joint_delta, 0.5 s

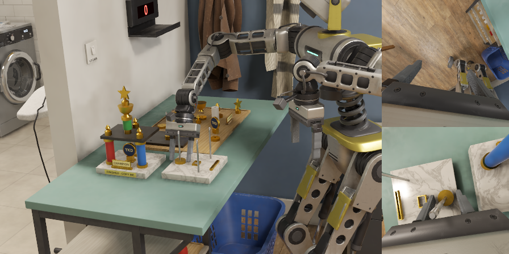R joints 86 36 -115 83 -85 38 -11, 537 -132 41, 24 35 -91, 83 -56 0, 50. L joints 127 88 -116 128 97 -98 40, 308 351 229, 0 0 -100, 0 -100 0, 110. Torso joints 415. Base. Camera 937 1616 793, -23 -91 -34, -96 26 -5

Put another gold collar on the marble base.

R558635502614496540494501 B500500500
